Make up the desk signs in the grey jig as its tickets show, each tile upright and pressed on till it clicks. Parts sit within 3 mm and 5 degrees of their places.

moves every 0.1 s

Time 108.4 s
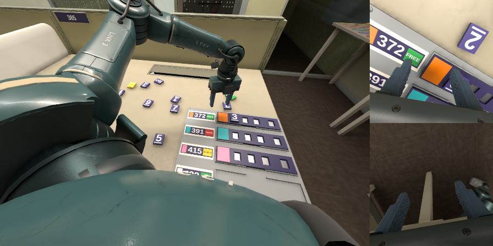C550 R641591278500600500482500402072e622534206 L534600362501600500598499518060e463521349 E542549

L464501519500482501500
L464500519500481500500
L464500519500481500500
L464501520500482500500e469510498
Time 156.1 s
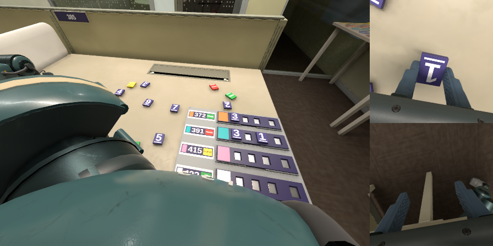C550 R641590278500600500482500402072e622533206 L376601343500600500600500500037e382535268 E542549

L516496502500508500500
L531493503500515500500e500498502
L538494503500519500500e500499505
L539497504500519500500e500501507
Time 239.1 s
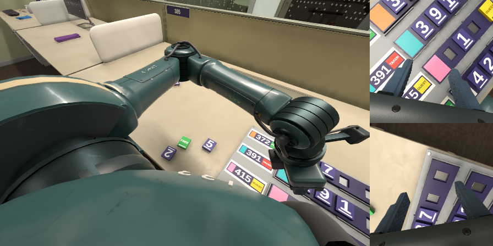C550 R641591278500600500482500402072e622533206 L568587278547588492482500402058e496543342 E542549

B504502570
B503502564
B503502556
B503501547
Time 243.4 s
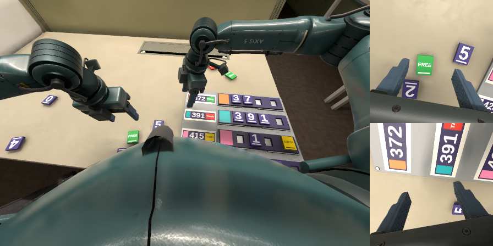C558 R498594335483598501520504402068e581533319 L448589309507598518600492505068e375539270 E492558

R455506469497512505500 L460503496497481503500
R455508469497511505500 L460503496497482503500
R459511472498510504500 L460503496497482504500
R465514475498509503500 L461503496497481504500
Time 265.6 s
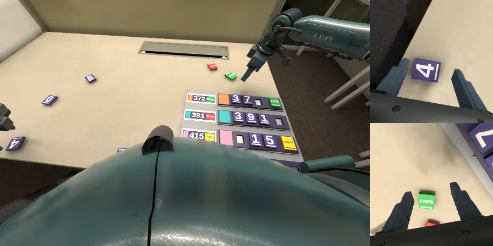C558 R566597376491597521440512421058e611535300 L345603298453588494487500599068e364538228 E492558

R469500535506516507500e477501523
R469500534505515507500e475500522
R470500535505515507500e473501521
R470500535505515508500
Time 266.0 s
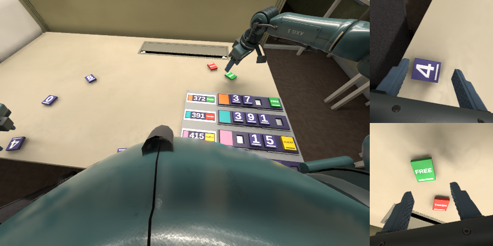C558 R552597392487594531422510438058e599535310 L345603298453588494487500599068e364538228 E492558

R470501535505515509500
R470502535505515509500
R472506532505514508500
R476509528504512507500
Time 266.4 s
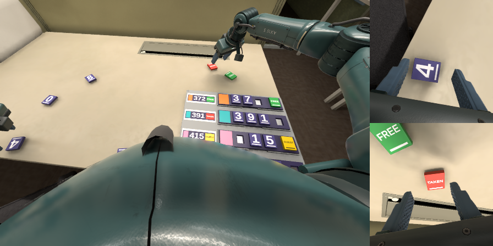C558 R540599406483590540410502457058e586539318 L345603298453588494487500599068e364538228 E492558

R484513520503508505500
R491514511502504503500
R497508504
hold
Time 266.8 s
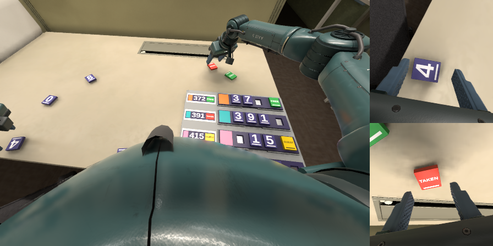C558 R536603410482588543407500462058e578542320 L345603298453588494487500599068e364538228 E492558

R500500500
hold
R500502500
R499508502500501500500
R498514505
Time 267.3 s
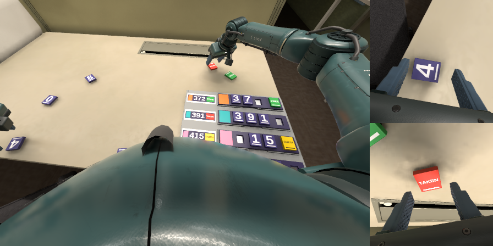C558 R536605411482588544407500463058e578543320 L345603298453588494487500599068e364538228 E492558

R499515504
R499513502
R500509501
R500506500
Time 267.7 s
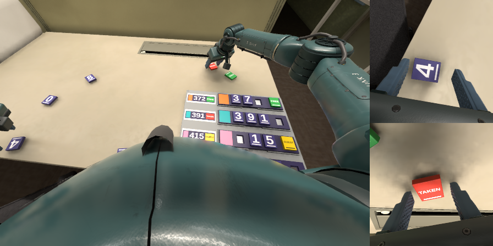C558 R536610412482588544407500463058e575546321 L345603298453588494487500599068e364538228 E492558

R500503500
hold
hold
R500500500500500500460
R500500500500500500460
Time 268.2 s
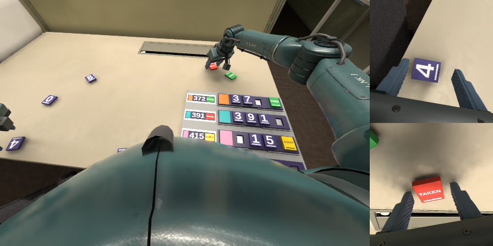C558 R536611412483588544407500463057e574547321 L345603298453588494487500599068e364538228 E492558

R500500500500500500460
R500500500500500500460
R500500500500500500461
hold
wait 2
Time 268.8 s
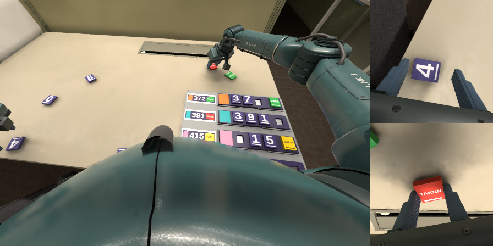C558 R536611412483588544407500463037e574547321 L345603298453588494487500599068e364538228 E492558

R500491500
R501482499500499500500
R504473494500495500500
R508469488500490500500
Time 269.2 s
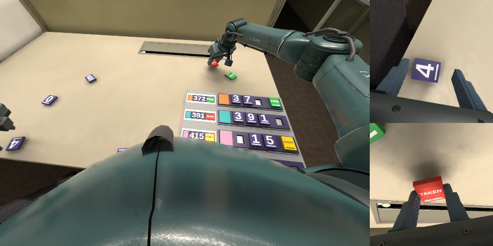C558 R536604411481588543408500460037e578543320 L345603298453588494487500599068e364538228 E492558

R511476483500486500500
R513487479500483500500
R513495478500481500500
R514498478499481500500
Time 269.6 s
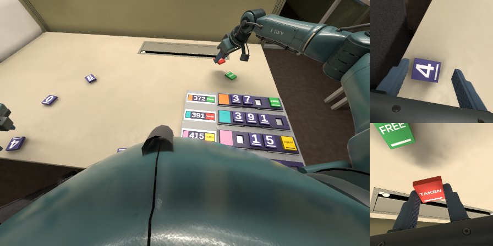C558 R541597402472588538421500439037e591541315 L345603298453588494487500599068e364538228 E492558

R514500478499482500500
R513500478500482500500
R513500478500481500500
R513500478499481500500
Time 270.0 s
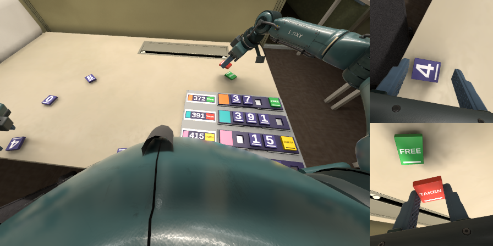C558 R547596393462588528441500420037e599542310 L345603298453588494487500599068e364538228 E492558

R514501478499481500500
R514500478500481500500
R514500478500481500500
R513500478500482500500
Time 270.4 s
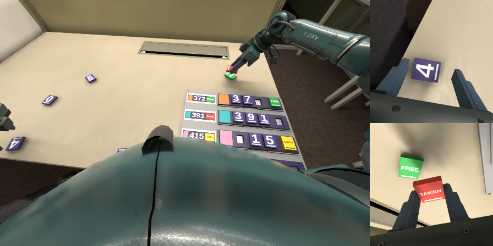C558 R553596383456588516466500406037e605543305 L345603298453588494487500599068e364538228 E492558

R513500478499482500500
R514500478499481500500
R514500478500481500500
R514500478500481500500
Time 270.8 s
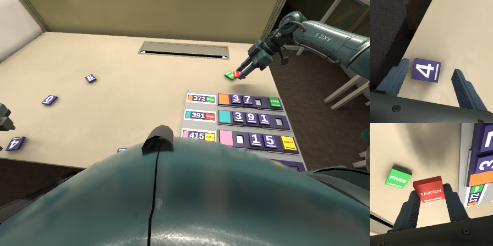C558 R559596375453588505490500401037e609543301 L345603298453588494487500599068e364538228 E492558

R514500478500481499500
R513500478500482500500
R513500478500482500500
R514500478499481500500e505495495
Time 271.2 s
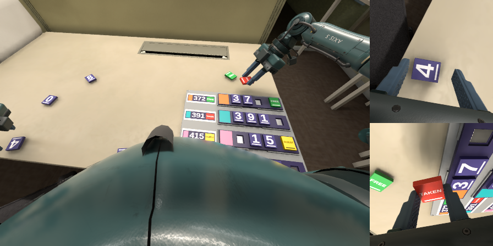C558 R565596364454588491521501402037e612543298 L345603298453588494487500599068e364538228 E492558

R514500478499481499500
R514499479500482500500
R514500478500481500500
R514500478500481500500
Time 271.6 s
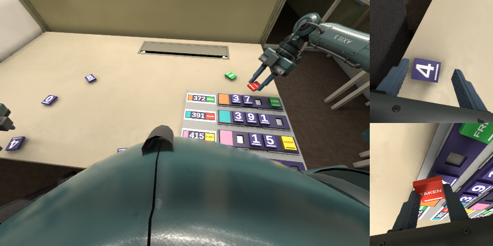C558 R571596354458588478548500412037e615541295 L345603298453588494487500599068e364538228 E492558

R513500478500481499500
R513500478499482499500
R513500478499482500500
R514500478500481500500
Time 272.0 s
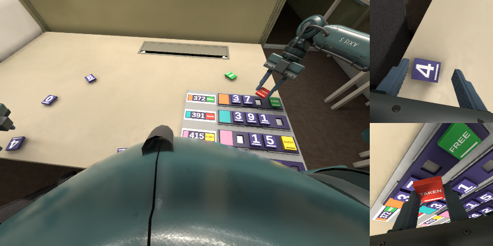C558 R577596345467588467570500429037e618541292 L345603298453588494487500599068e364538228 E492558

R514499478500481500500
R514499478500482500500
R514500478499482500500
R513500478499481500500
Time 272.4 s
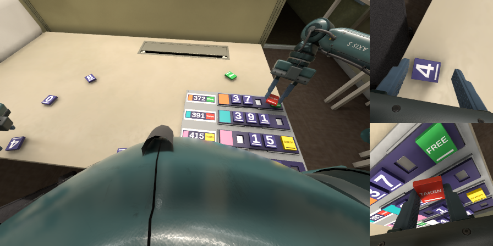C558 R583596335477588459587500451037e621540287 L345603298453588494487500599068e364538228 E492558

R513500479500481500500
R514501478500482500500
R513503479500483500500
R511505482500485500500
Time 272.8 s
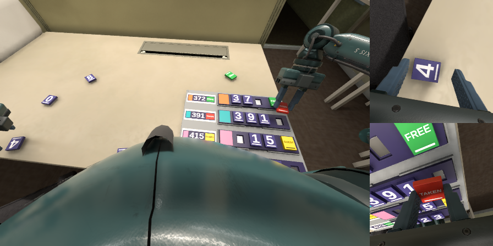C558 R589596326489588454597500477037e624540282 L345603298453588494487500599068e364538228 E492558

R508508487500488499500
R505509491499492499500
R503506496
R501502499
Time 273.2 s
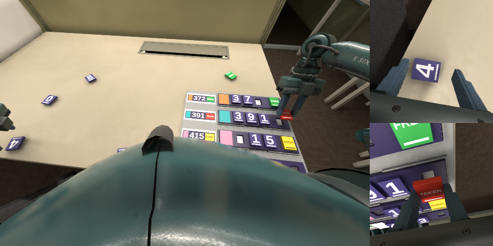C558 R592599321495588453599500490037e625540280 L345603298453588494487500599068e364538228 E492558

hold
hold
R499507496
R498513493500501500500
